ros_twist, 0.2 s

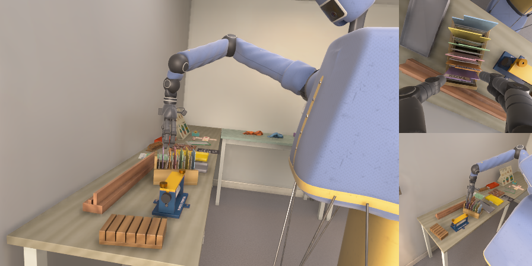R 716 -129 194, 1 3 -100, -56 83 1, 81, tips 0 -54 176, 15 38 178, -15 61 178. Camera 299 844 428, 25 -95 -17, -96 -27 9

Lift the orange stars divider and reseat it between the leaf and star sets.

twist: {linear: {x: -0.023, y: 0.016, z: 0.000}, angular: {x: 0.02, y: 0.07, z: 1.31}}
gripper: {position: 0.066}
thumb: {thumb_x: 0.000, thumb_y: 0.030, thumb_z: 0.000}
index: {index_x: 0.000, index_y: -0.033, index_z: 0.000}
middle: {middle_x: 0.000, middle_y: -0.035, middle_z: 0.000}
